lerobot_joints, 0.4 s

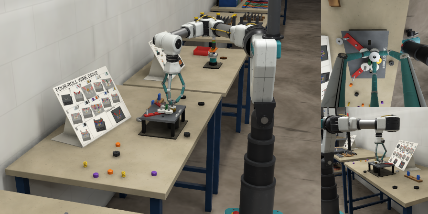R joints 92 58 -93 116 -92 87 99, 423 -200 139, 0 0 -100, -75 67 0, 30, tips 0 -21 199, 19 11 199, -19 11 200. Torso joints 365. Base. Camera 264 1995 927, 9 -93 -35, -100 -10 -1
{"j1.pos": 91.8, "j2.pos": 58.3, "j3.pos": -93.4, "j4.pos": 116.0, "j5.pos": -91.9, "j6.pos": 87.2, "j7.pos": 99.5, "grip.pos": 17, "thumb_x.pos": 0.0, "thumb_y.pos": -21.1, "thumb_z.pos": 199.1, "index_x.pos": 18.5, "index_y.pos": 11.2, "index_z.pos": 199.0, "middle_x.pos": -18.9, "middle_y.pos": 10.7, "middle_z.pos": 199.5, "t1.pos": 365.0, "forward.pos": 0.0, "left.pos": 0.0, "turn_left.pos": 0.0}

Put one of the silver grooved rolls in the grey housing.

{"j1.pos": 90.8, "j2.pos": 58.4, "j3.pos": -93.8, "j4.pos": 116.0, "j5.pos": -92.9, "j6.pos": 86.3, "j7.pos": 99.4, "grip.pos": 9, "thumb_x.pos": 0.0, "thumb_y.pos": -10.3, "thumb_z.pos": 196.2, "index_x.pos": 5.9, "index_y.pos": 3.2, "index_z.pos": 194.4, "middle_x.pos": -3.9, "middle_y.pos": 1.0, "middle_z.pos": 194.5, "t1.pos": 365.0, "forward.pos": 0.0, "left.pos": 0.1, "turn_left.pos": 0.0}
